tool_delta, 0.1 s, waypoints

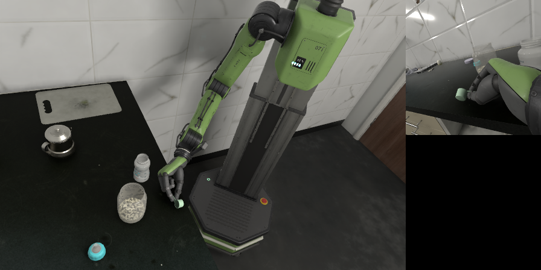R 62 826 538, 23 55 -80, -87 -24 -42, 0, tips 16 40 124, 17 55 125, 7 44 64, -10 43 57. Camera 854, 13 69 71, 98 -19 0

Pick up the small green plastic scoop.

R500499500502497511500t500504499i501496498m500500500r500500500
